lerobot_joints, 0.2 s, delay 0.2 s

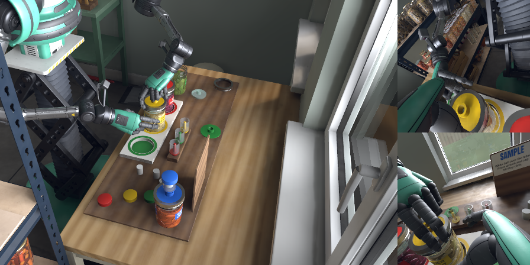R joints -16 36 -20 117 28 -22 65, 404 -90 102, 22 80 -56, 96 -26 0, 96, tips 15 -9 124, 23 102 125, 7 102 125, -10 40 66, -21 39 59. L joints 69 20 -82 74 106 -77 -82, 420 -24 143, 0 0 -100, 63 77 0, 86, tips 15 3 125, 24 -98 125, 6 -98 125, -10 -40 66, -22 -39 59. Torso joints 355. Base. Camera 807 -1078 963, -14 74 -65, 97 25 7
{"right_j1.pos": -15.5, "right_j2.pos": 36.1, "right_j3.pos": -20.5, "right_j4.pos": 116.9, "right_j5.pos": 27.7, "right_j6.pos": -22.0, "right_j7.pos": 64.9, "right_grip.pos": 100, "right_thumb_x.pos": 15.3, "right_thumb_y.pos": -9.1, "right_thumb_z.pos": 124.0, "right_index_x.pos": 23.3, "right_index_y.pos": 102.0, "right_index_z.pos": 125.2, "right_middle_x.pos": 6.7, "right_middle_y.pos": 102.2, "right_middle_z.pos": 125.0, "right_ring_x.pos": -9.8, "right_ring_y.pos": 40.3, "right_ring_z.pos": 66.1, "right_little_x.pos": -21.1, "right_little_y.pos": 38.9, "right_little_z.pos": 59.5, "left_j1.pos": 68.7, "left_j2.pos": 19.9, "left_j3.pos": -81.6, "left_j4.pos": 74.2, "left_j5.pos": 105.6, "left_j6.pos": -76.7, "left_j7.pos": -81.9, "left_grip.pos": 89, "left_thumb_x.pos": 15.0, "left_thumb_y.pos": 2.8, "left_thumb_z.pos": 124.7, "left_index_x.pos": 23.6, "left_index_y.pos": -97.8, "left_index_z.pos": 125.3, "left_middle_x.pos": 6.0, "left_middle_y.pos": -98.0, "left_middle_z.pos": 125.2, "left_ring_x.pos": -9.9, "left_ring_y.pos": -40.3, "left_ring_z.pos": 65.6, "left_little_x.pos": -21.5, "left_little_y.pos": -39.4, "left_little_z.pos": 59.2, "t1.pos": 355.3, "forward.pos": 0.0, "left.pos": 0.0, "turn_left.pos": 0.0}

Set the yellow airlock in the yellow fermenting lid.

{"right_j1.pos": -15.6, "right_j2.pos": 36.0, "right_j3.pos": -20.5, "right_j4.pos": 116.9, "right_j5.pos": 27.7, "right_j6.pos": -22.0, "right_j7.pos": 64.8, "right_grip.pos": 100, "right_thumb_x.pos": 15.6, "right_thumb_y.pos": -8.9, "right_thumb_z.pos": 123.5, "right_index_x.pos": 23.3, "right_index_y.pos": 101.4, "right_index_z.pos": 125.2, "right_middle_x.pos": 6.7, "right_middle_y.pos": 102.2, "right_middle_z.pos": 125.0, "right_ring_x.pos": -9.9, "right_ring_y.pos": 40.5, "right_ring_z.pos": 66.0, "right_little_x.pos": -20.8, "right_little_y.pos": 38.8, "right_little_z.pos": 59.5, "left_j1.pos": 68.9, "left_j2.pos": 20.0, "left_j3.pos": -81.4, "left_j4.pos": 74.4, "left_j5.pos": 105.7, "left_j6.pos": -77.0, "left_j7.pos": -81.7, "left_grip.pos": 72, "left_thumb_x.pos": 15.7, "left_thumb_y.pos": -28.8, "left_thumb_z.pos": 125.6, "left_index_x.pos": 22.5, "left_index_y.pos": -79.1, "left_index_z.pos": 126.7, "left_middle_x.pos": 5.9, "left_middle_y.pos": -81.0, "left_middle_z.pos": 125.1, "left_ring_x.pos": -9.8, "left_ring_y.pos": -40.2, "left_ring_z.pos": 60.3, "left_little_x.pos": -21.0, "left_little_y.pos": -39.5, "left_little_z.pos": 54.9, "t1.pos": 355.3, "forward.pos": 0.0, "left.pos": 0.0, "turn_left.pos": 0.0}
